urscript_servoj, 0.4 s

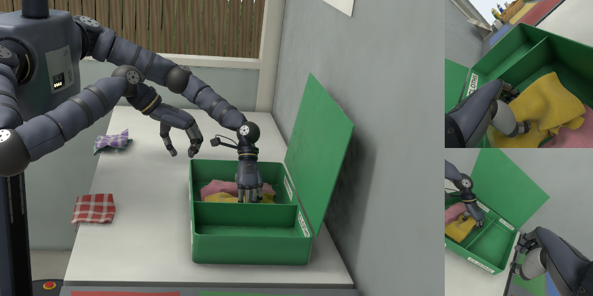R joints 65 51 -56 122 51 -76 44, 538 -151 291, 16 6 -99, 93 33 17, 26, tips 15 26 124, 21 67 125, 4 67 125, -12 67 122, -28 69 109. L joints 67 21 -86 47 110 -49 -61, 651 107 28, 0 1 -100, -33 94 1, 49, tips 16 -10 124, 21 -75 126, 3 -73 125, -13 -71 122, -27 -69 109. Torso joints 747. Base. Camera 917 -1326 832, -21 89 -39, 96 26 8
servoj([1.1347, 0.8859, -0.9832, 2.1307, 0.8889, -1.3181, 0.7709]) # right
rq_move(187) # right
set_thumb([0.015, 0.026, 0.124]) # right
set_index([0.021, 0.067, 0.125]) # right
set_middle([0.004, 0.067, 0.125]) # right
set_ring([-0.012, 0.067, 0.122]) # right
set_little([-0.028, 0.069, 0.109]) # right
servoj([1.1650, 0.3683, -1.5019, 0.8159, 1.9213, -0.8506, -1.0564]) # left
rq_move(126) # left
set_thumb([0.016, -0.010, 0.124]) # left
set_index([0.021, -0.075, 0.126]) # left
set_middle([0.003, -0.073, 0.125]) # left
set_ring([-0.013, -0.071, 0.122]) # left
set_little([-0.027, -0.069, 0.109]) # left
set_torso([0.747])
set_base([0.000, 0.000, 0.0000])

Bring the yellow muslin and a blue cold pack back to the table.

rq_move(188) # right
set_middle([0.004, 0.066, 0.125]) # right
set_ring([-0.013, 0.067, 0.122]) # right
servoj([1.1664, 0.4166, -1.4605, 0.8888, 1.9404, -0.8447, -1.0577]) # left
rq_move(164) # left
set_thumb([0.016, -0.036, 0.120]) # left
set_index([0.021, -0.061, 0.123]) # left
set_middle([0.004, -0.066, 0.123]) # left
set_ring([-0.013, -0.068, 0.122]) # left
set_little([-0.027, -0.068, 0.109]) # left
set_base([0.000, 0.000, -0.0001])
